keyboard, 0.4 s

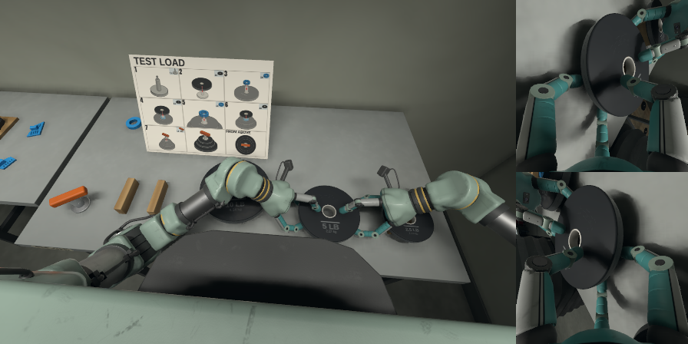R 255 588 250, -74 66 6, 66 75 -5, 62, tips 0 -39 146, 33 19 147, -34 19 147. L 127 587 260, 74 67 -6, 67 -74 -6, 62, tips 0 39 147, 34 -19 147, -33 -19 147. Base. Head 5 56. Camera 625, 0 83 56, 100 0 0

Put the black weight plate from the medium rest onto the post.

R> a4 r11 L> d5 r12 s1 x1
